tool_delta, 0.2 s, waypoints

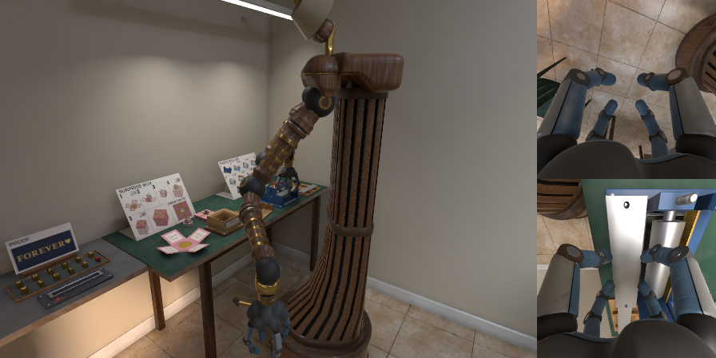R 140 740 2087, -1 100 -1, -14 1 99, 70, tips 0 -46 178, 45 0 178, 0 44 178, -45 -1 178. L -1 830 813, 0 100 0, -45 0 90, 59, tips 0 40 179, 39 0 179, 0 -39 179, -39 0 179. Base. Camera 826, 0 30 95, 100 0 0

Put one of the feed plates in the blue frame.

R500500504500500500485t500506498i491496497m496493498r508504497 L500500500500500500501t500500500i501500500m500500500r500500500 B500500500
